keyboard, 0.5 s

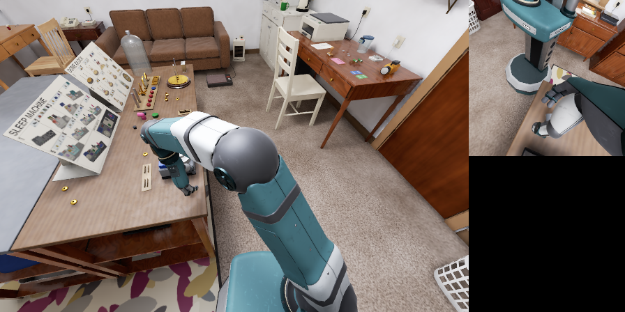R -156 573 370, 24 88 42, 9 41 -91, 44, tips 15 17 124, 24 76 125, 6 76 125. Base. Head 7 50. Camera 653, 0 76 65, 100 0 0

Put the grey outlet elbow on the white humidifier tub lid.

> a31 f1 s2 k20 q27 l3
